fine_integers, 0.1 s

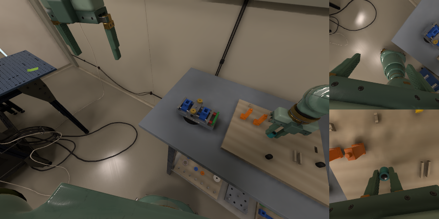R 475 -387 62, 0 0 -100, -32 -95 0, 23. L 444 259 358, 0 0 -100, 0 -100 0, 110. Base. Camera 162 14 513, 61 12 -78, 19 -98 0
47487,-38665,6213,30985,-5126,-23,2256,44359,25867,35793,31416,-9,29,11000,0,0,0

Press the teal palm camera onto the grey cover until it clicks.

47523,-38678,6191,30985,-5116,-17,0,44381,25869,35783,31415,-8,36,11000,2,-4,-2
